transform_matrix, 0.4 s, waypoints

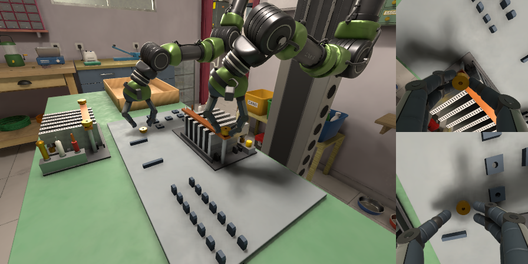R 647 -147 53, 0 0 -100, -99 14 0, 36, tips 0 -27 145, 12 26 147, -12 26 147. L 513 159 131, -3 1 -100, 73 -69 -3, 18, tips 0 18 145, 12 -18 146, -12 -17 147. Base. Camera 804 479 348, -48 -74 -47, -85 53 2
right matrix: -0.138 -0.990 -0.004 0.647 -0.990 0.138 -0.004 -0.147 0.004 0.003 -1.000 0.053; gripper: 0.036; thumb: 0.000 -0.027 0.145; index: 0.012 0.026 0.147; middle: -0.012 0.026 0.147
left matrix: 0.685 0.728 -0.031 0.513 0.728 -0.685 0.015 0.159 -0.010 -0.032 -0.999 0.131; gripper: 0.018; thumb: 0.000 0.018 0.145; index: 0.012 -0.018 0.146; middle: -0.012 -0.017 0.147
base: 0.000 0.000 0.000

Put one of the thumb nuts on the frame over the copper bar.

right matrix: -0.138 -0.990 0.000 0.648 -0.990 0.138 0.001 -0.146 -0.001 0.000 -1.000 0.053; thumb: 0.000 -0.027 0.146
left matrix: 0.987 0.161 -0.012 0.512 0.161 -0.987 0.027 0.158 -0.008 -0.029 -1.000 0.131; gripper: 0.003; thumb: 0.000 0.009 0.142; index: 0.012 -0.011 0.144; middle: -0.012 -0.010 0.144
